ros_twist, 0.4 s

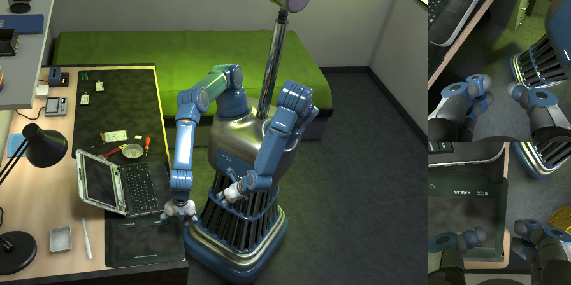R 600 19 66, 0 0 -100, -69 72 0, 35, tips 0 -30 108, 15 28 109, -15 28 109. L 401 99 86, -8 -54 -84, -98 20 -3, 20, tips 0 22 116, 15 -20 117, -15 -20 117. Camera 1386 570 1324, -65 -37 -67, -56 82 9

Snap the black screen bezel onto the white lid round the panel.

right_twist: {linear: {x: -0.003, y: -0.001, z: -0.056}, angular: {x: 0.00, y: 0.00, z: 0.00}}
right_gripper: {position: 0.036}
right_thumb: {thumb_x: 0.000, thumb_y: 0.000, thumb_z: 0.000}
right_index: {index_x: 0.000, index_y: 0.000, index_z: 0.000}
right_middle: {middle_x: 0.000, middle_y: 0.000, middle_z: 0.000}
left_twist: {linear: {x: 0.000, y: 0.000, z: 0.000}, angular: {x: 0.00, y: 0.00, z: 0.00}}
left_gripper: {position: 0.020}
left_thumb: {thumb_x: 0.000, thumb_y: 0.000, thumb_z: 0.000}
left_index: {index_x: 0.000, index_y: 0.000, index_z: 0.000}
left_middle: {middle_x: 0.000, middle_y: 0.000, middle_z: 0.000}
